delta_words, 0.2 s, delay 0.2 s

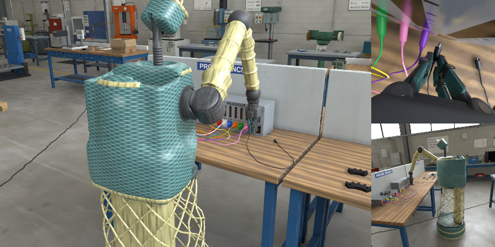R 400 709 1972, 4 100 6, 81 0 -59, 13. Base. Camera 774, -1 32 95, 100 2 0

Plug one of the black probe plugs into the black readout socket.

R right 5 down 1 near 5 close 12 B500500500
